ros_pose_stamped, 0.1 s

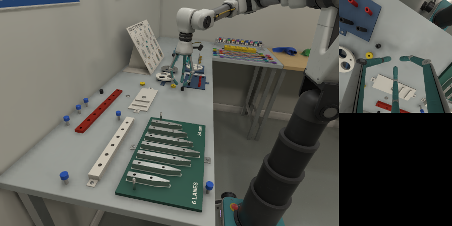R 452 -317 80, 0 0 -100, 4 100 0, 30, tips 0 -22 199, 18 11 200, -18 10 200. Base. Camera 378 591 473, 11 -84 -54, -98 -17 7
pose: {position: {x: 0.4524, y: -0.3168, z: 0.0802}, orientation: {x: -0.022, y: -1.000, z: 0.001, w: 0.001}}
gripper: {position: 0.0297}
thumb: {thumb_x: 0.0000, thumb_y: -0.0218, thumb_z: 0.1994}
index: {index_x: 0.0182, index_y: 0.0107, index_z: 0.1997}
middle: {middle_x: -0.0182, middle_y: 0.0103, middle_z: 0.1997}
base: {forward: 0.0000, left: 0.0000, turn_left: 0.000}

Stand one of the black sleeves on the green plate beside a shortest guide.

pose: {position: {x: 0.4491, y: -0.3781, z: 0.0698}, orientation: {x: -0.025, y: -1.000, z: 0.002, w: 0.001}}
gripper: {position: 0.0302}
thumb: {thumb_x: 0.0000, thumb_y: -0.0219, thumb_z: 0.1992}
index: {index_x: 0.0191, index_y: 0.0108, index_z: 0.1999}
middle: {middle_x: -0.0190, middle_y: 0.0104, middle_z: 0.1999}
